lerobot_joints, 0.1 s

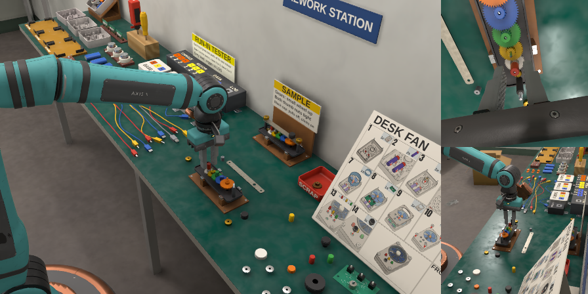R joints 23 -1 110 0 71 -98, 586 -224 870, 0 0 -100, -96 26 0, 24. Camera -124 -869 1639, 61 52 -60, 64 -76 0
{"j1.pos": 23.2, "j2.pos": -0.8, "j3.pos": 110.2, "j4.pos": 0.2, "j5.pos": 70.7, "j6.pos": -98.0, "grip.pos": 22}

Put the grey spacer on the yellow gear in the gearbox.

{"j1.pos": 22.6, "j2.pos": -0.7, "j3.pos": 107.3, "j4.pos": 0.2, "j5.pos": 73.5, "j6.pos": -97.3, "grip.pos": 22}
